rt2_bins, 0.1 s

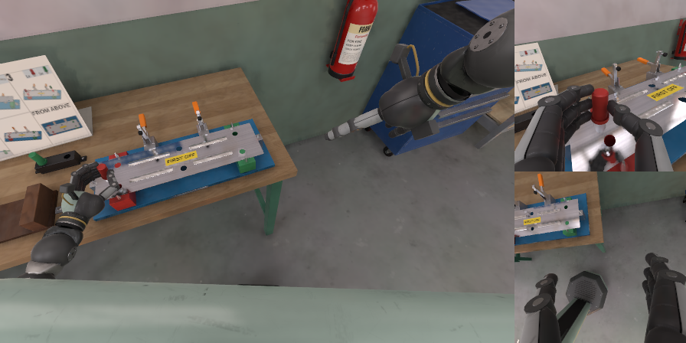R 453 -207 365, 37 23 -90, 34 -93 -10, 126, tips 0 -75 145, 23 74 147, 0 74 147, -23 74 147. L 465 464 147, 99 1 -13, -3 -97 -23, 17, tips 0 18 143, 23 -18 146, 0 -17 146, -23 -19 146. Base. Camera 123 2 704, 54 2 -84, 3 -100 0

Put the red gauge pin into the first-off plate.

0 128 128 128 128 128 128 0 128 128 128 128 128 128 128 128 128 128 128 128 126 127 127 118 125 126 250 128 128 128 128 128 128 128 128 128 128 128 128 128 128 128
